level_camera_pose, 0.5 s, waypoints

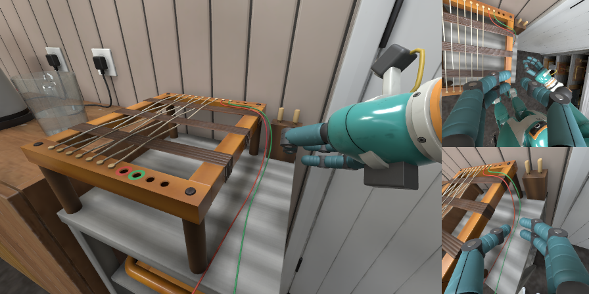R 118 140 233, -22 61 76, 96 28 5, 14, tips 0 -16 145, 12 15 146, -12 15 146. L -66 -97 252, 47 88 10, 85 -41 -34, 16, tips 0 17 145, 12 -16 147, -12 -16 147. Base. Head 12 30. Camera 279, 0 50 87, 100 0 0
R530535308478561576596528505014t500500500i500500500m500500500 L484476313547588510585459466016t500500500i500500500m500500500 B500500500 E500500

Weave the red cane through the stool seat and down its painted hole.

R524546315492557582594533487014 L505492310548585481578448464016t500500501
